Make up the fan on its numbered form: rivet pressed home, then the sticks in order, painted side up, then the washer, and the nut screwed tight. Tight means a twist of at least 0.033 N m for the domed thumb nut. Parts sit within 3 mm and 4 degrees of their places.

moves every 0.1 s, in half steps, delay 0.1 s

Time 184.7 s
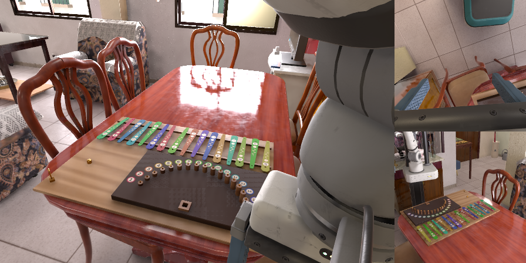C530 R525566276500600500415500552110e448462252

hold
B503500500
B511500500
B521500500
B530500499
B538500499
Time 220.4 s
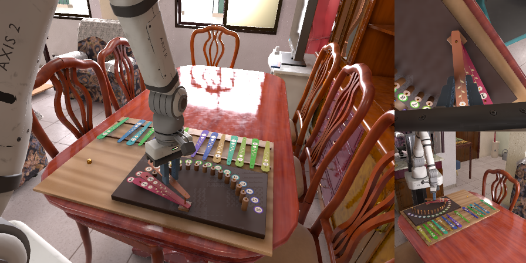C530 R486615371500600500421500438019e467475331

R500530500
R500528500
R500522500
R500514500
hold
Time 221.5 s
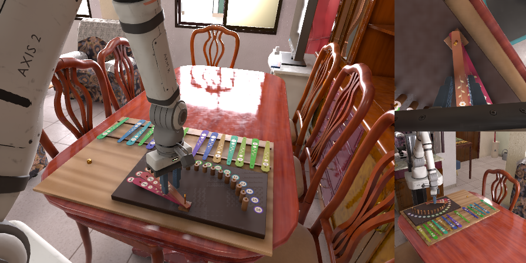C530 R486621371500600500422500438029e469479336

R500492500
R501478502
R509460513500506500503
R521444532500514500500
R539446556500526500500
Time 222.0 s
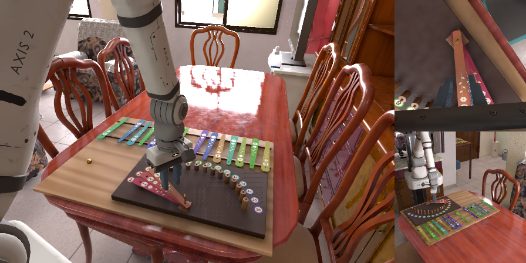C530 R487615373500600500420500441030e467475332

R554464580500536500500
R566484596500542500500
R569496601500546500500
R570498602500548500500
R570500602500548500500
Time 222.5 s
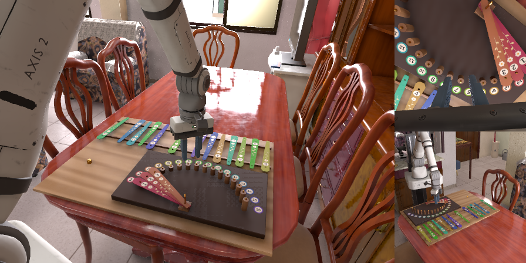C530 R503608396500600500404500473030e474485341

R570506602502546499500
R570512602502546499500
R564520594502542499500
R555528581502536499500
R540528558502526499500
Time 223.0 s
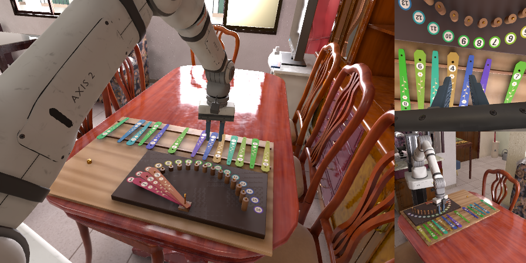C530 R520611421500600500401500511030e482501353

R524520532502516499500
R511510514
hold
hold
R499500498500500500500
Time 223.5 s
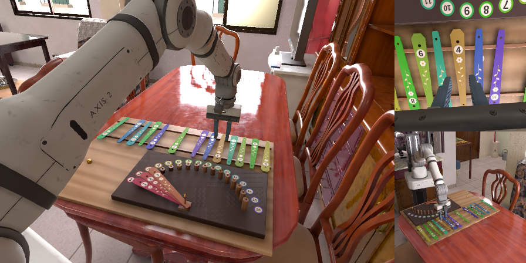C530 R526615429500600500403500525030e486512358

hold
R500508500
R500524500
R500536500
R500540500
R500536500
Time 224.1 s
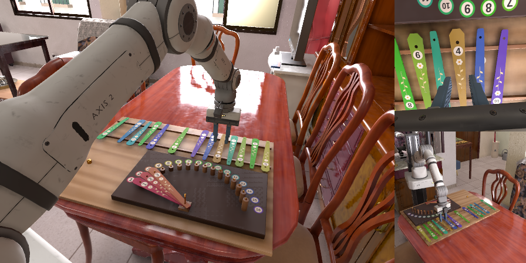C530 R526621429500600500403500525030e487516360

R500526500
R500516500
R499508498
R499504498500500500486
hold
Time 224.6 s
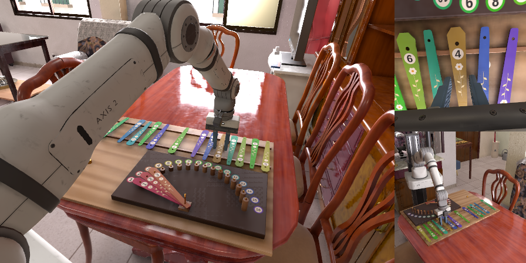C530 R526626429500600500403500525030e487518361

hold
hold
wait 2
R500492500
R500480500
R498458497500506500500
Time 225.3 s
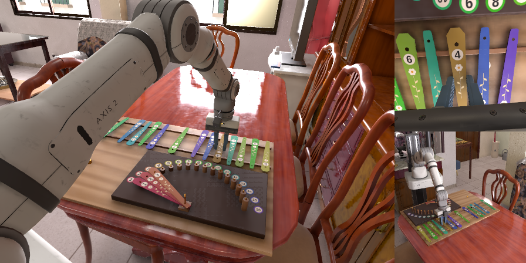C530 R526626429500600500403500525020e487518361

R492436489500514500500
R481426477500528500500
R470432463500548500500
R462450451500566500500
R456474443498576501500
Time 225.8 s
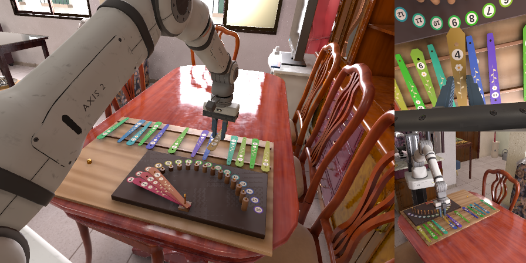C530 R522611424501600501411500545020e483504355

R453492440498580501500
R453498440500582500500
R452498438501582502500
R452500438501580502500
R453500440498580501500
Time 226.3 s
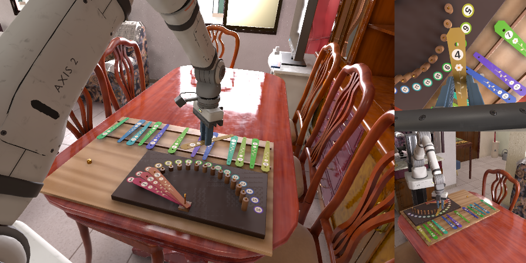C530 R509607407500600501472499596020e475487344

R453500440498582501500
R452500438500582500500
R452500438500582500500
R452502441498582501500
R453506440498582501500
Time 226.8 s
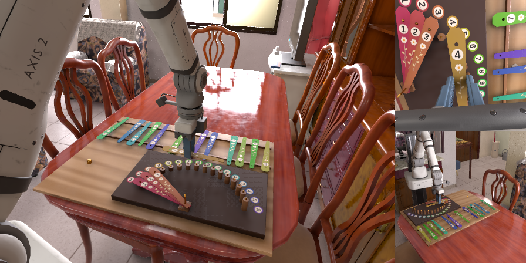C530 R496608391501600501546499589020e468478335

R457510445500574500500
R463512453500562500500
R473512467501546502500
R486510481501526502500
R494506492498512501500
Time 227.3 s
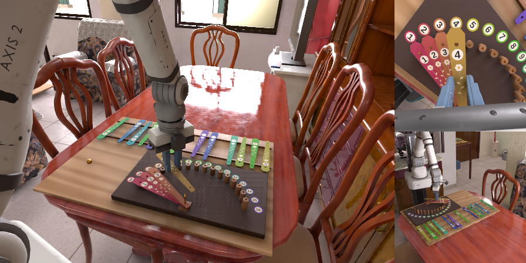C530 R486610379500600501585499552020e465475332

hold
R500500500
hold
hold
R500502500
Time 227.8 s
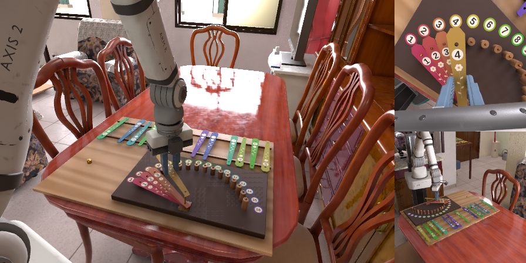C530 R486611378500600500588500548020e465475332

R498506501
R498510501
R500514500
R502522499
R500526500
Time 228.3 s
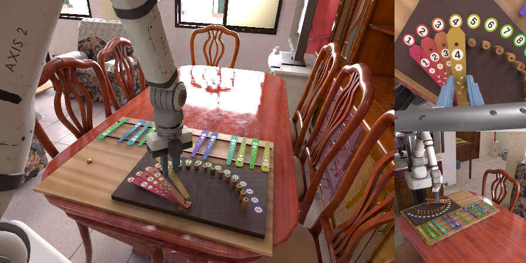C530 R486615378500600500588500548020e466477334

R500528500
R500528500502500499500
R500522500
R500512500
hold
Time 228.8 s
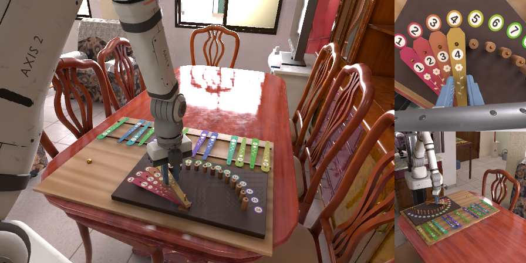C530 R486621378500600500588499548020e468480338

hold
hold
R500500500500500500510
R500500500500500500508
hold
hold
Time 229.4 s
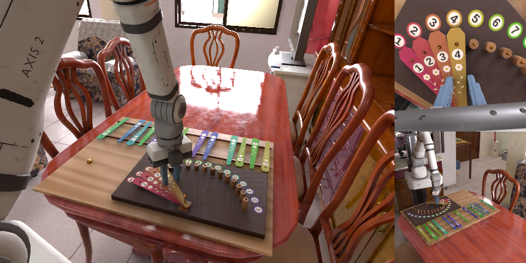C530 R486621378500600501588499548029e468480338

R500498500
R500484500500498500500
R505468504500494500500
R523450511500482500500
R545442521500464500500
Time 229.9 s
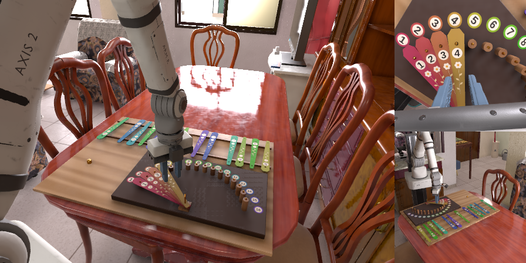C530 R487616379500600501586499551028e467478336

R571456535500442500500
R589478546500426500500
R600494551498418501500
R602500551499416498500
R601500550500414497500
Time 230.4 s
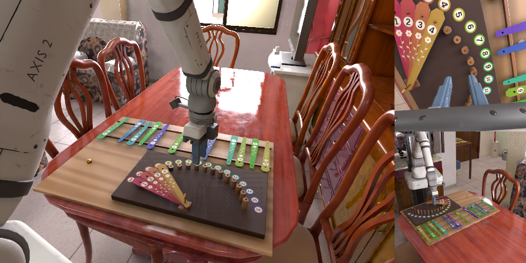C530 R508608390499600500541500591028e474480335

R601500550502414499500
R602500551500414500500
R602500551500414500500
R601500552502414499500
R602500551502414499500
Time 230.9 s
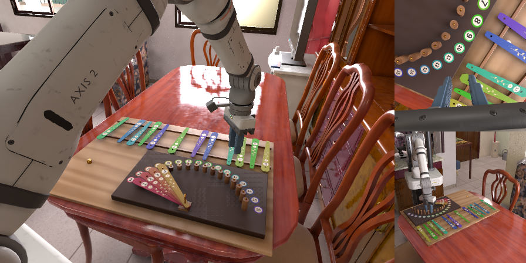C530 R536608403499600500463500593028e489494343

R602506551500414497500
R600514551500416497500
R588524545502426499500
R572530537502440499500
R545526524502460499500
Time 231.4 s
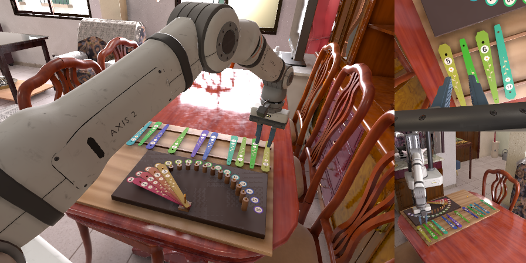C530 R562612416500600500410500544028e503519350

R524516512502480499500
R508504504502492499500
hold
hold
hold
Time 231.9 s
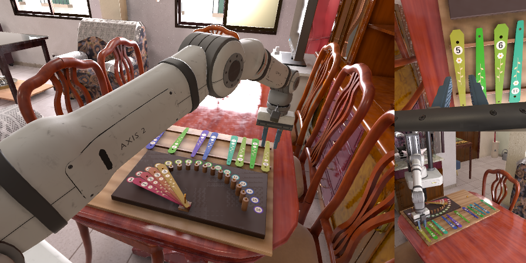C530 R566615418500600501405500530028e507530352

R500500500
hold
R500508500
R501524502
R501538502
R500542500
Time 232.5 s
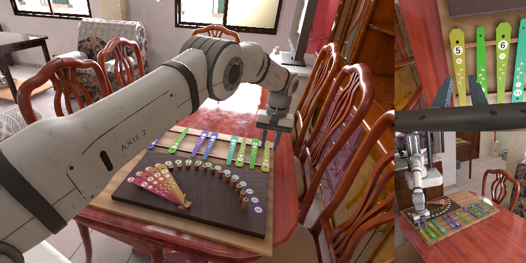C530 R567619419500600501405500530028e507531353

R499534498
R500524500
R500516500
R500510500
R500504500500500500487
